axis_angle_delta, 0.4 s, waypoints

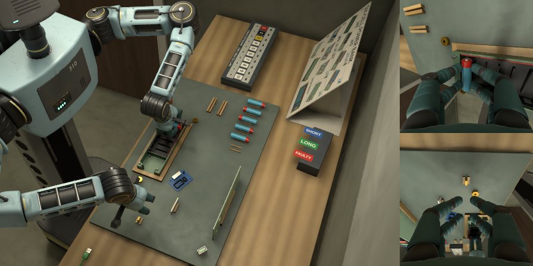R 457 -158 104, -5 31 -95, -99 -14 1, 12, tips 19 -14 131, 19 14 131, -19 14 131, -19 -14 131. L 371 162 56, -6 44 -90, 10 -89 -44, 12, tips 19 15 130, 19 -13 130, -19 -13 130, -19 14 130. Base. Camera 890 -574 1199, -29 52 -80, 87 49 0

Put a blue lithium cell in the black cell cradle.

right position: 0.0 0.0 0.0; gripper: 1.2; thumb: 0.0 0.0 0.0; index: 0.0 0.0 0.0; middle: 0.0 0.0 0.0; ring: 0.0 0.0 0.0
left position: 0.0 0.1 -0.9; rotation: -0.52 0.83 0.19 0.4; gripper: 0.0; thumb: 0.0 -0.6 -0.2; index: 0.0 1.1 -0.4; middle: 0.0 1.1 -0.5; ring: 0.0 -1.1 -0.5
base: 0.0 0.0 0.0
